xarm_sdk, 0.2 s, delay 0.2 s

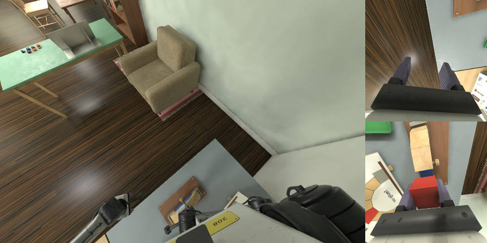R 43 29 210, 0 0 -100, 96 27 0, 43. L 206 296 229, 0 0 -100, -99 14 0, 64. Base. Camera 215 -23 1008, 38 -16 -91, -39 -92 0
right.set_servo_cartesian([43.5, 28.7, 209.7, -179.9, -0.3, 105.9])
right.set_gripper_position(393)
left.set_servo_cartesian([206.2, 295.7, 229.2, 179.8, 0.0, -98.0])
left.set_gripper_position(581)
base.move(0.0, 0.0, 0.0)

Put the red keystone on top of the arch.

right.set_servo_cartesian([43.5, 28.7, 192.7, -179.9, -0.3, 105.9])
right.set_gripper_position(303)
left.set_servo_cartesian([206.2, 295.6, 229.2, 179.8, 0.0, -98.0])
